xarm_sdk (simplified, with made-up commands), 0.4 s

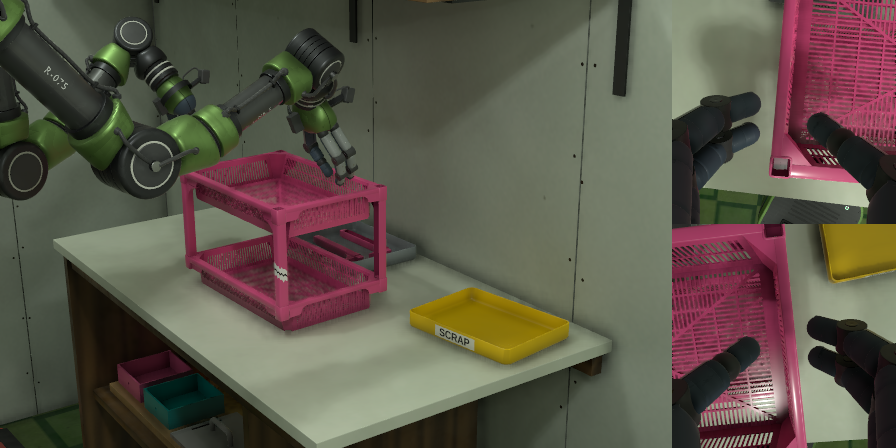R 635 125 276, 34 10 -93, 37 -93 3, 32, tips 0 -25 146, 12 24 147, -12 24 147. L 432 394 272, 40 20 -90, 40 -92 -3, 32, tips 0 25 146, 12 -24 147, -12 -24 147. Base. Camera 257 -1595 758, 20 93 -31, 98 -22 -2
right.set_servo_cartesian([635.1, 124.8, 276.5, 178.0, -21.0, 22.5])
right.set_gripper_position(216)
right.move_thumb(0.0, -25.4, 145.7)
right.move_index(11.5, 23.9, 146.8)
right.move_middle(-11.5, 23.9, 146.8)
left.set_servo_cartesian([431.6, 393.7, 271.7, -178.1, -26.2, 22.5])
left.set_gripper_position(213)
left.move_thumb(0.0, 24.8, 145.8)
left.move_index(11.5, -23.9, 146.6)
left.move_middle(-11.5, -23.9, 146.6)
base.move(0.0, 0.0, 0.0)

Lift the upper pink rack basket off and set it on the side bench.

right.set_servo_cartesian([640.5, 125.7, 262.8, 178.0, -20.9, 22.5])
right.set_gripper_position(214)
right.move_thumb(0.0, -24.7, 146.2)
right.move_index(11.5, 23.8, 146.9)
right.move_middle(-11.5, 23.8, 146.9)
left.set_servo_cartesian([434.9, 395.3, 259.1, -178.0, -26.2, 22.5])
left.set_gripper_position(218)
left.move_thumb(0.0, 25.4, 146.0)
left.move_index(11.5, -24.3, 146.7)
left.move_middle(-11.5, -24.3, 146.7)
base.move(0.0, -0.2, 0.0)
